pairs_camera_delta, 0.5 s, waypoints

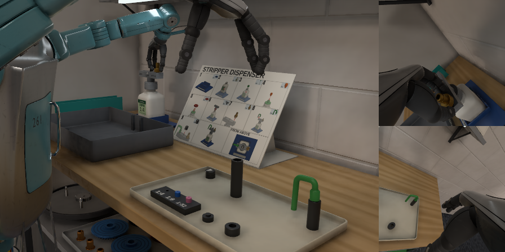R 46 -93 591, -1 97 23, 100 -2 10, 96, tips 15 -12 123, 21 106 124, 4 106 125. L -127 -233 1546, 0 97 23, 61 18 -77, 35, tips 15 -22 125, 23 -72 125, 6 -72 126. Base. Camera 381, 1 -97 -23

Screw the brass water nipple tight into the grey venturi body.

R: position x=+0 y=+0 z=+0 rotation rx=+0.1 ry=+0.0 rz=+0.0 | L: position x=+0 y=+1 z=-1 rotation rx=+0.0 ry=-16.0 rz=-3.6 grip=+1 thumb thumb_x=+0 thumb_y=+1 thumb_z=+0 index index_x=+0 index_y=+0 index_z=+0 middle middle_x=+0 middle_y=+0 middle_z=+0 | base forward=+0 left=+0 turn_left=+0.0
